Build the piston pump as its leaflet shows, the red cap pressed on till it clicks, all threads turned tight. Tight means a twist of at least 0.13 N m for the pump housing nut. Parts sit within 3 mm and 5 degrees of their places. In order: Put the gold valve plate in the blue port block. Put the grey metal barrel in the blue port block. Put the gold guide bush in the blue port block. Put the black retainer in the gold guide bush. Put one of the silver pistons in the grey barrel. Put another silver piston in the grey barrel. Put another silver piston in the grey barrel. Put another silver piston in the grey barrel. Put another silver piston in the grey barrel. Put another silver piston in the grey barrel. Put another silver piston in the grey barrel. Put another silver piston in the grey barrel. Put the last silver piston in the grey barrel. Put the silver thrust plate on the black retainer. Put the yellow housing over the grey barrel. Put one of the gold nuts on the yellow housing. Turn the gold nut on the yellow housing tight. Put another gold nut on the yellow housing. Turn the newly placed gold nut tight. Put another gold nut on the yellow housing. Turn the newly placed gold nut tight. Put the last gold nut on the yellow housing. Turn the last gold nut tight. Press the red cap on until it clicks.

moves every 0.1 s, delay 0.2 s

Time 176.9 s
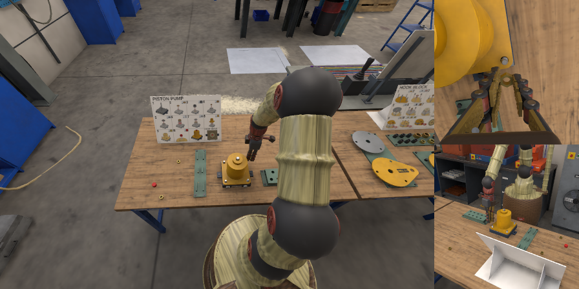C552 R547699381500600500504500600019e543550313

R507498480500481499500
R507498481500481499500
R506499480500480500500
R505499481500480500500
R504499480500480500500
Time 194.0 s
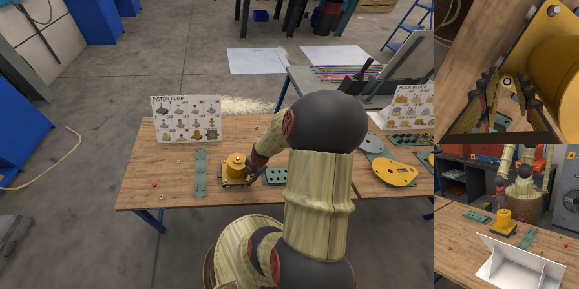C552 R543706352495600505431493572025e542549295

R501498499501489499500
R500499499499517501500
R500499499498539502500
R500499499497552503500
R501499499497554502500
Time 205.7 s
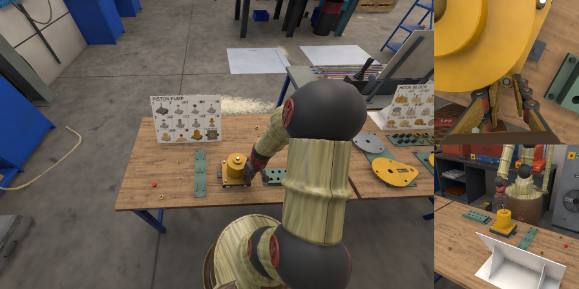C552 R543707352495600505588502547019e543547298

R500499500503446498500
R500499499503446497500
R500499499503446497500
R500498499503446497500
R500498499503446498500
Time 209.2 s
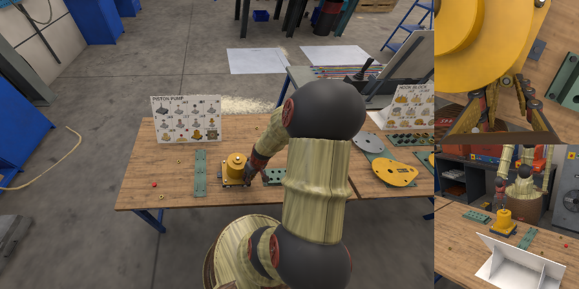C552 R543707352495600505588503547025e543547299

R500499499503446497500
R500499499503446498500
R500498499503446498500
R500499499503446498500
R500499499503446497500
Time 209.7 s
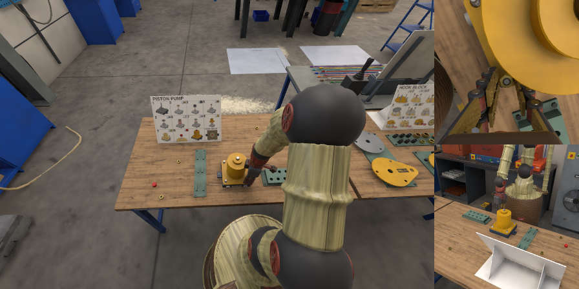C552 R543707352495600504517497598025e543548297

R500499499503446497500
R500498500503446497500
R500498499503446498500
R501499498503450498489
R501499499502467499500
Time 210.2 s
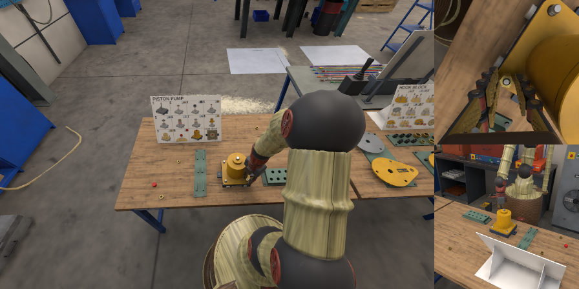C552 R543707353495600504438494578025e542549295

R500499499501489499500
R500498500499517501500
R500498499498539502500
R500499498497552503500
R500499498497555503500
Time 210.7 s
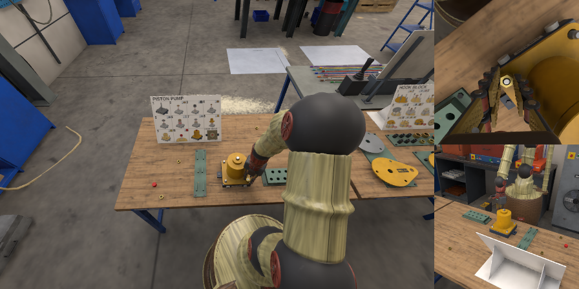C552 R543707353495600505412493548020e542550295

R500498498497554503492
R500498498497554503500
R499498498497554503500
R499498498497554503500
R499498499497554503500
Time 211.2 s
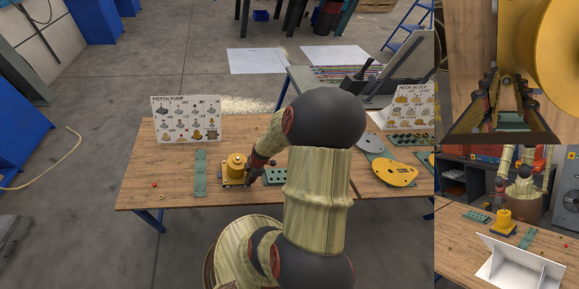C552 R543708352495600505494495600019e542548296

R499498499497554503504
R499498499497554503500
R499498499497551503510
R499498500498534502506
R500499500499511501500
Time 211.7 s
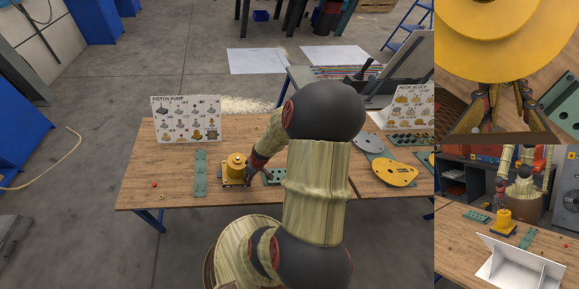C552 R543708352495600505577501564020e543547298

R500499499501482499500
R501499499502460498500
R500498499503448498500
R500498499503446498500
R500499499503446498500
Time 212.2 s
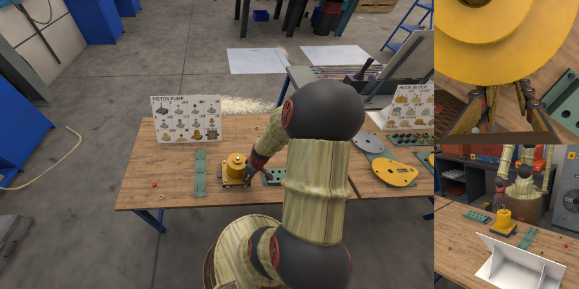C552 R543708352495600504567500574025e543547299

R500499499503446497500
R500499499503446497500
R500498499503446497500
R501499499503446498500
R501498500503446498500
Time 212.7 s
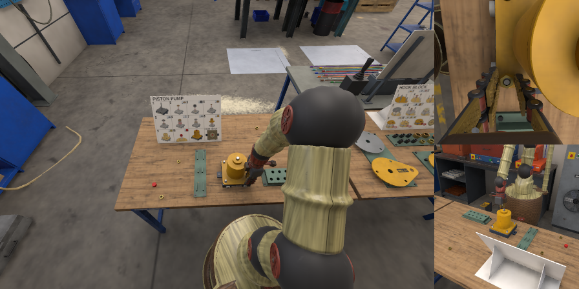C552 R543708352495600504480495598025e542548297

R500498499503446498500
R500499499503449497489
R500499499502466498500
R500499499501489499500
R500498499499518501500
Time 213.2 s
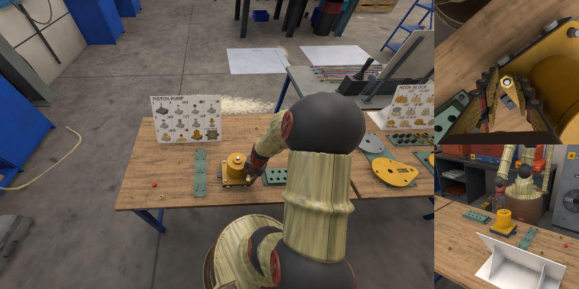C552 R543708353495600505411494544025e542550295

R500498499498540502500
R500498499497552503500
R500498499498554503500
R500498499498554503492
R500498499497554503500
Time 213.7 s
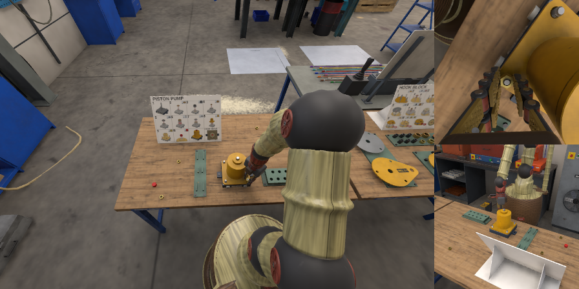C552 R543708352495600504442494581019e542549295

R501498499497554503500
R501498499497554503500
R501498499497554502500
R501498499497554503500
R500499499497554503500
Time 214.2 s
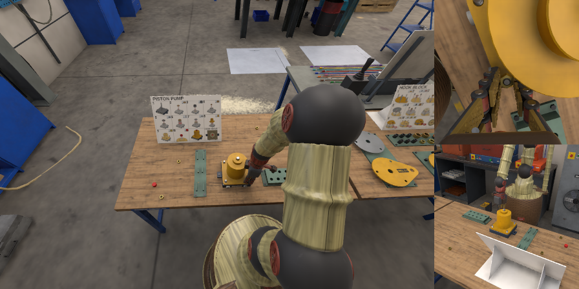C552 R543708352495600505522497597019e543548297

R500499499498551503510
R500499499498534501506
hold
hold
R501499499500500501500
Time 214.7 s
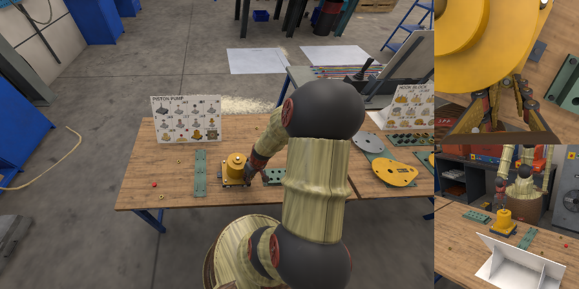C552 R543708352495600505588502547019e543547299

hold
R500498499
hold
hold
hold
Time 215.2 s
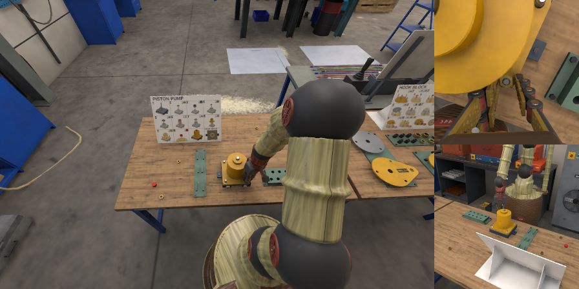C552 R543708352495600505589503546025e543547299

R501499499501479499500
R501499499502459498500
R501499499503447497500
R500498499503446497500
R500498499503446497500
R500499499503446498500
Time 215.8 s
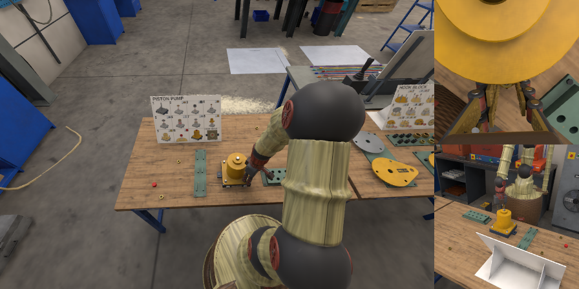C552 R543708352495600504560500580025e543548298

R500499499503446498500
R500499499503446498500
R500498499503446497500
R500498499503446497500
R500499499503446497500
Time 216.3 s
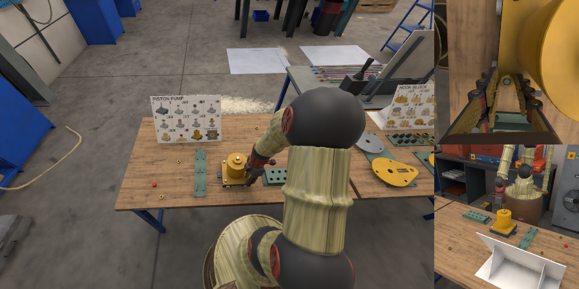C552 R543708352495600504471494595025e543549296

R501499499503450498485
R501498499502467499500
R501498499501485499500
R500499499
hold
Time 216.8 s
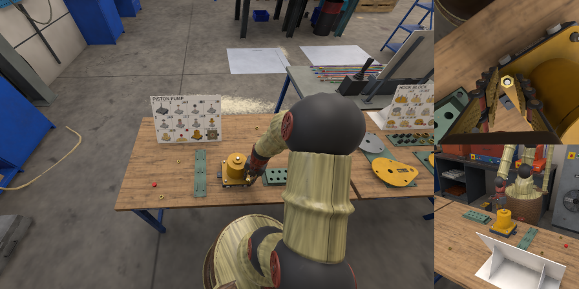C552 R543708352495600505410493542025e542550294

hold
hold
hold
hold
R501499498499522502500
R501499498498543503500
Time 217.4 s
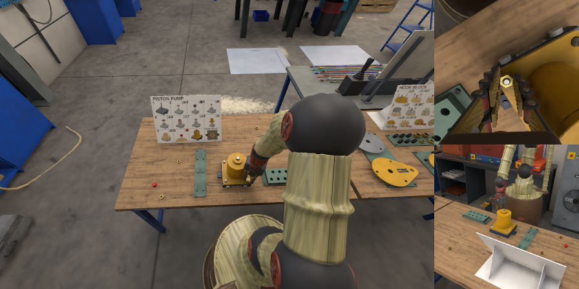C552 R543708353495600505408494539019e542550294

R501499498497556503500
R500499498496557503500
R500499498496557503500
R500499498497556503500
R500499498497556503500
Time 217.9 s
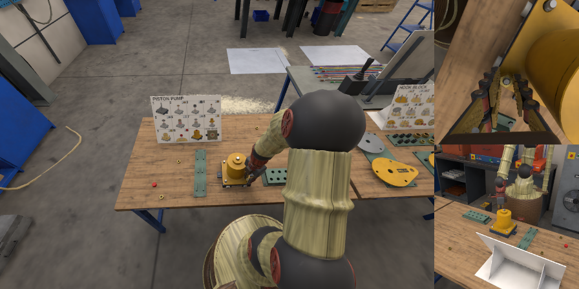C552 R543708352495600505452493587019e542549296

R500499498497554503500
R500499498497544503500
R499499498498534502500
R499498499498527501500
R499498499499525501500
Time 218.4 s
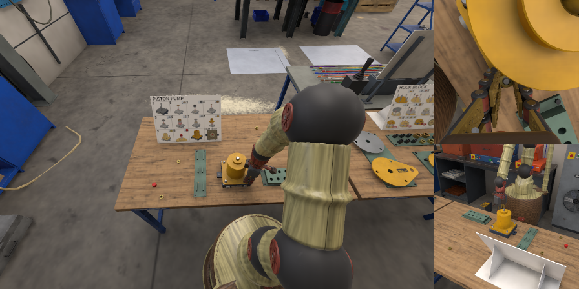C552 R543708352495600505539498592019e543548298

R499498499499525502500
R499498499499525502500
R499498500499525502500
R499498500499523501510
R500499499500499500506
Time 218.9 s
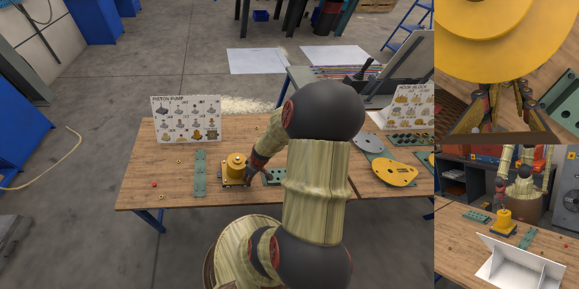C552 R543708352495600505576501565019e542547299

hold
hold
hold
hold
hold
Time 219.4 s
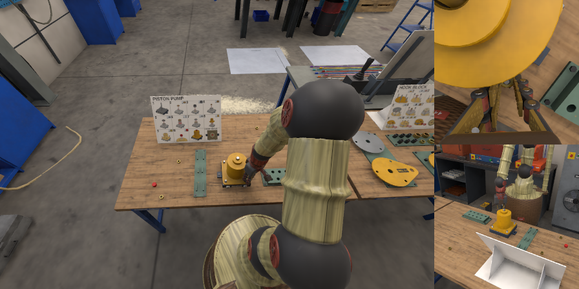C552 R543708352495600504580501559021e543547299

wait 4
R500498499
hold
hold
hold
R501492499
R502485498
R504478496501500500500
R505477493500500500520
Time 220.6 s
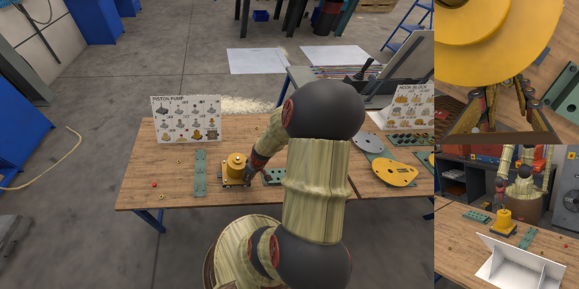C552 R543707352495600504580501560025e543547298

R500481491500498500500
R491486489499495499500
R477493481499492498500
R465496474499489498500
R456499469499488498500
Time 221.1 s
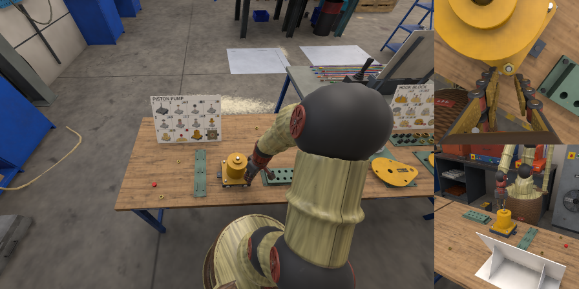C552 R543698349495600505579501562025e541542289

R452501469498487499500
R448503478498486499500
R445504489498484500500
R444504503498484500500
R445504513498484500500
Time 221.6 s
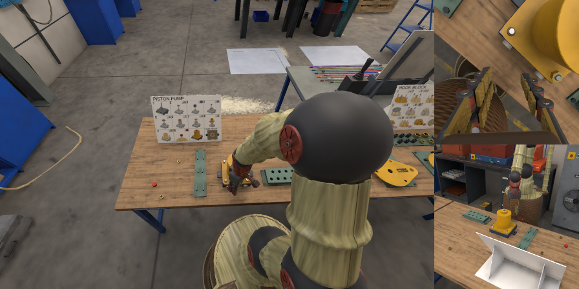C552 R522698337500600502564499577045e535540282

R448504523499485501500
R450503529499486502500
R453502534500487502500
R454502536500487502500
R455503537500487502500
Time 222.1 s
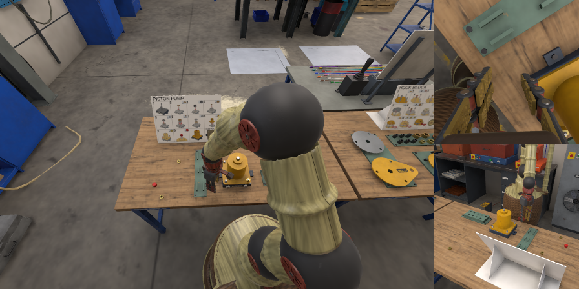C552 R495701343502600500542499591045e523544293

R456503538500487502500
R456502538501487501500
R456502538501487501500
R456502538501487501500
R456502538500488502500
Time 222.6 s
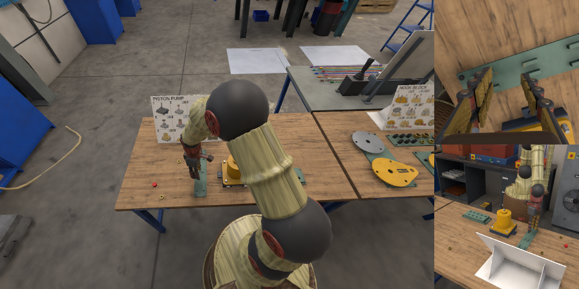C552 R473703361501600500521500598045e510552307

R457502537500488502500
R459501535501488501500
R465501530501489501500
R472501524501492501500
R481500516501495501500
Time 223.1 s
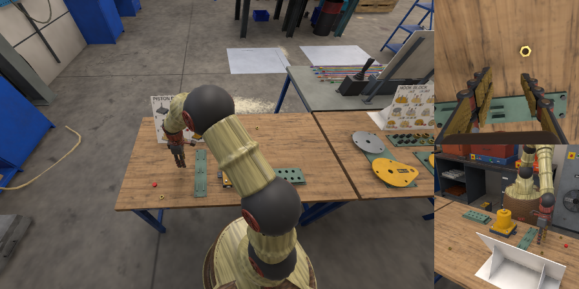C552 R451704379501600499499501600045e498563319

R489499510501496501500
R495498505
hold
hold
hold
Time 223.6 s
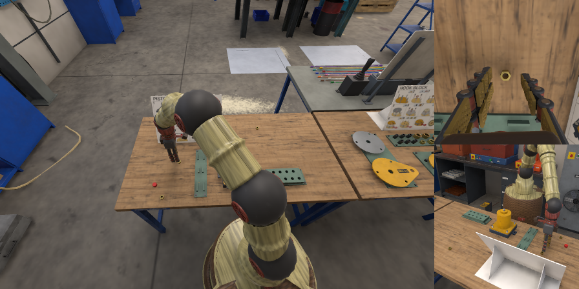C552 R441705387500600500489500599045e493568324

hold
hold
R502498500
hold
hold
R502498499
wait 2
R502498499500498500488
R502499499500495500500
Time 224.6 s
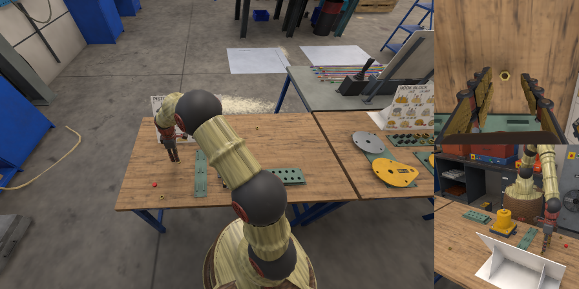C552 R441705387500600500489500599045e493568324

R503499499500490500500
R504500499500485500500
R505500498500482500500
R505501498500480500500
R505502498500480500500
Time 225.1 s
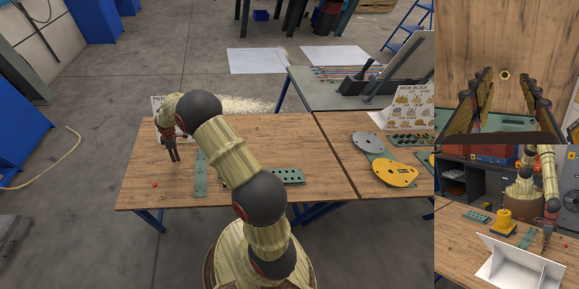C552 R442705387500600500477500597039e493568324

R504504498500481500500
R504510498500484500500
R503516499500487501500
R503520499
R502518500500497500500
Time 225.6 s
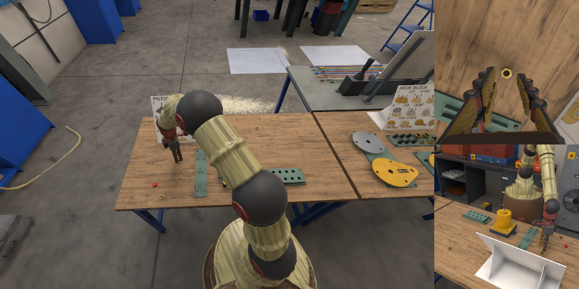C552 R443707387500600500449500586033e493569324

R502515499
R501510499501500500479
hold
R502500499500500501500
hold
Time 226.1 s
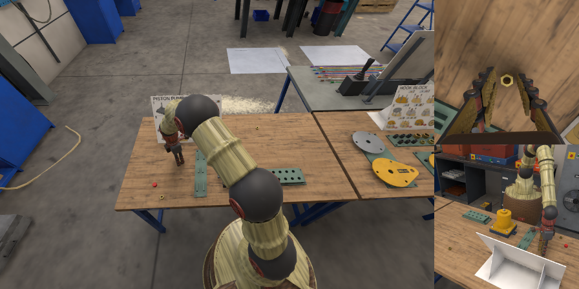C552 R444717386500600500441500581033e491574327

hold
hold
hold
hold
hold
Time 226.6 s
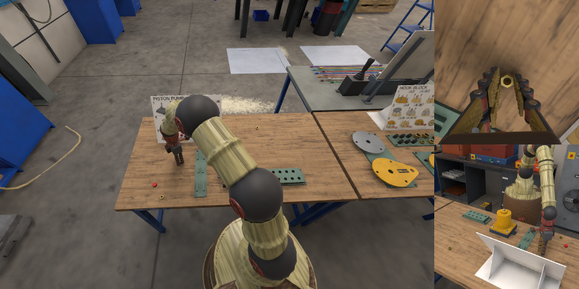C552 R444718386499600500441500581019e491574327

hold
R501493500500500500490
R503489499500499500500
R511485494500497500500
R523485487500495500500
R535484480500493500500
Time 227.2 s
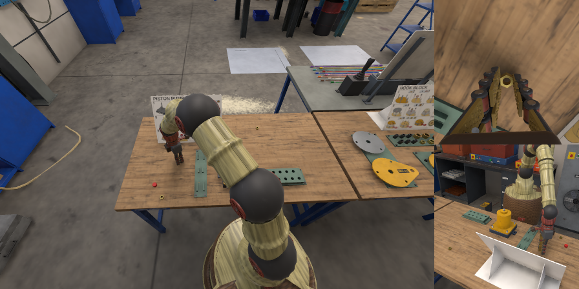C552 R445715386500600500440500580019e492573327

R544484475500492500500
R549486471500491499500
R550486472500491499500
R550488471499490499500
R550488472499490499500
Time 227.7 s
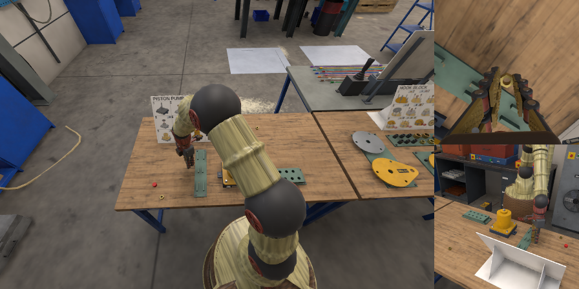C552 R463709376499600501430499572019e502562319

R551489471499491499500
R551488471499491499500
R551489471499491499500
R550488472500491499500
R548489473500491499500
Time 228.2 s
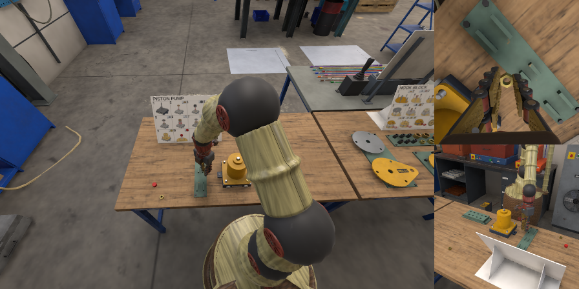C552 R485704363499600500421499561019e516551307

R545490475500491499500
R539495481499492499500
R531499489499492499500
R520503498499494499500
R511505503500495499500
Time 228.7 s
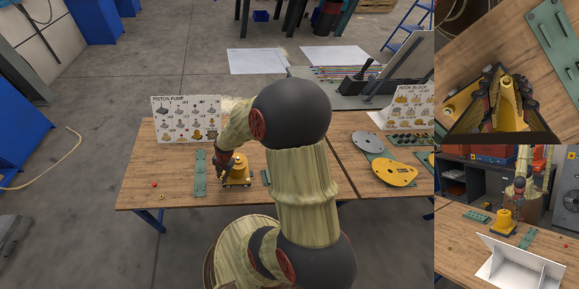C552 R509700351499600500412499547019e528544296

hold
R502501501
hold
R501498499
hold
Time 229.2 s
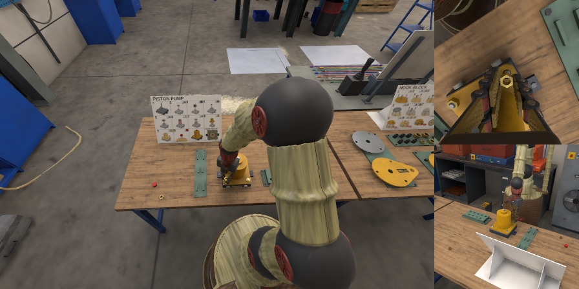C552 R513702351500600500409500541019e530545297

R500500500
R500503500
R500505499
R501506499
R501506499
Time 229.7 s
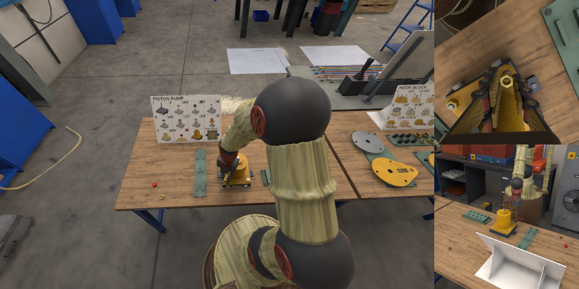C552 R513703351500600500409500542019e530545297

R501505499
R501503499
R501501499
hold
hold
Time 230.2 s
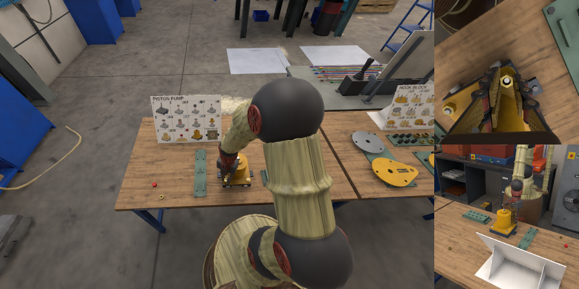C552 R513706351500600500409500542019e529547300

hold
R501499499500522500500
R501499499500544500500
R501499499500556500500
R501499499500556500500
R501499499500557500500
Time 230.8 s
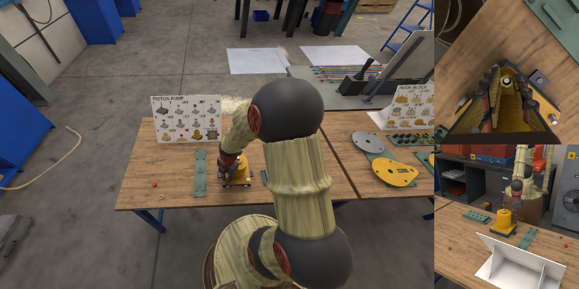C552 R513706351500600500431500572019e529547300

R501499499500557500500
R501498499500557500500
R501498499500557500500
R501498499500557500500
R501498499500557500500
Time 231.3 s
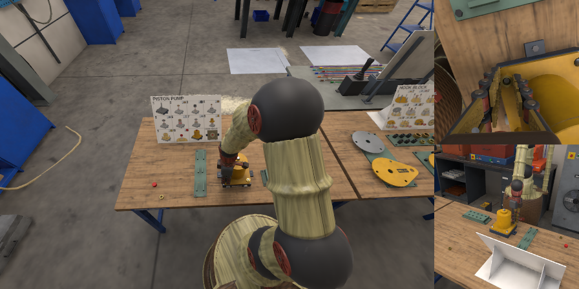C552 R513706351500600500522500598019e529547300

R501498499500557500500
R501498499500557501500
R501498499500557501500
R501498499500557500500
R501498499500557500500
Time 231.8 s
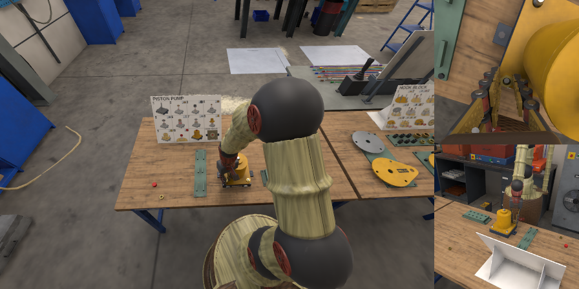C552 R513706351500600501593500536019e529547300

R501498499500558500500
R501497499500558501500
R501497499500553500500
R501497499500535500500
hold
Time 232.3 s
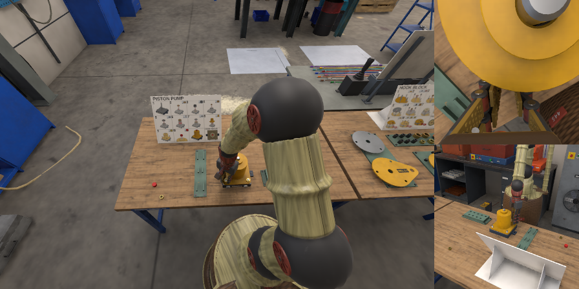C552 R513706351500600501581500441019e529546300

hold
hold
R501499499500500500500
hold
hold
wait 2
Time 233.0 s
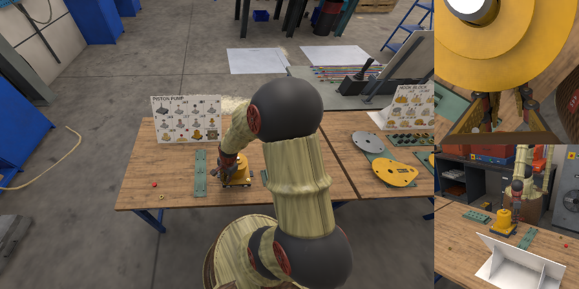C552 R513706351500600501566500425019e529547300

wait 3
R501498499500500500510
R501497499500501500506
R501497499502501497500
R500497499505496495500
R500497499504476496500
R500498499500455497500
R501498500498443497500
R501499500497440497500
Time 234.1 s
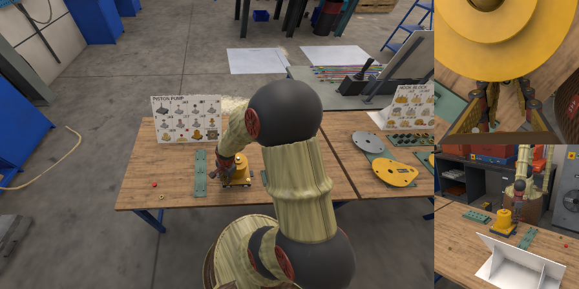C552 R513706351505600505574500433025e528546298

R501499500497440497500
R502499499497440497500
R501498499497440497500
R501498499497440497500
R501499500497440497500
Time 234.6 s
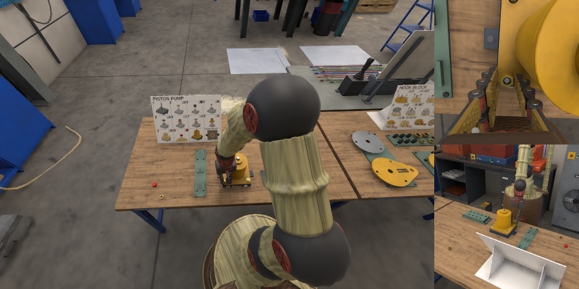C552 R513706351505600505596494528025e527545300

R501499500498440497500
R501499499498440497500
R501498499497439497500
R501498499497440497500
R501499500497440497500
